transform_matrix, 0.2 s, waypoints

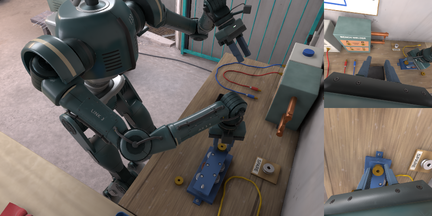R 513 2 66, 0 0 -100, 92 39 0, 36. L 461 250 280, 69 -14 -71, -20 -98 0, 38. Base. Camera 596 -517 768, -37 59 -72, 86 52 -2
right matrix: -0.395 0.919 0.004 0.513 0.919 0.395 0.002 0.002 0.000 0.004 -1.000 0.066; gripper: 0.036
left matrix: 0.697 -0.200 0.688 0.461 -0.145 -0.980 -0.137 0.250 0.702 -0.004 -0.712 0.280; gripper: 0.038
base: 0.000 0.000 0.000

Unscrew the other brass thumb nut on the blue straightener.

right matrix: 0.108 0.994 0.006 0.513 0.994 -0.108 0.000 0.002 0.001 0.005 -1.000 0.065
